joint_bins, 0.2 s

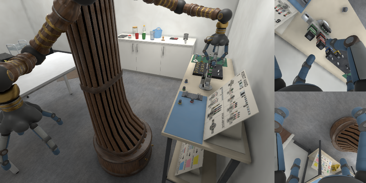R joints -13 -52 75 128 52 -102 -129, 50 -639 981, 0 0 -100, 0 100 0, 195, tips 0 -110 179, 109 0 179, 0 109 179, -109 0 179. L joints 64 74 -97 104 72 -87 42, 644 369 1036, 1 0 -100, -100 -2 -1, 49, tips 0 35 179, 140 0 161, 0 -34 179, -140 0 161. Torso joints 504. Base. Camera 581 -784 1448, -37 74 -56, 90 43 -3

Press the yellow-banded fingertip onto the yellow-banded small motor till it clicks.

128 128 128 128 128 128 128 255 128 128 128 128 128 128 128 128 128 128 128 128 128 129 129 129 129 127 128 63 128 127 128 113 128 136 128 130 128 142 128 135 128 128 128 128
